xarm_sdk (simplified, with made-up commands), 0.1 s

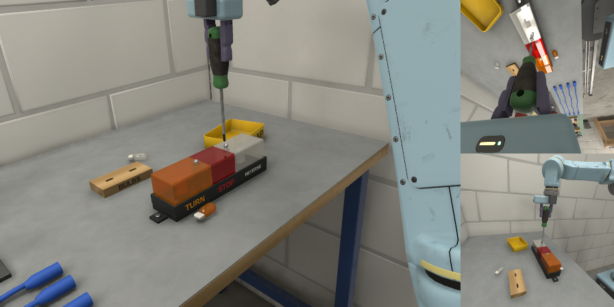R 524 -221 248, 1 2 -100, -98 17 -1, 31. Camera 87 220 352, 64 -65 -42, -73 -69 -5
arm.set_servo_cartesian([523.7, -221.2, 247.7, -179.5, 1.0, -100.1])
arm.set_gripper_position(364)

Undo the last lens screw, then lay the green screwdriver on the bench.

arm.set_servo_cartesian([526.3, -210.0, 248.7, -179.5, 1.0, -122.1])
arm.set_gripper_position(258)
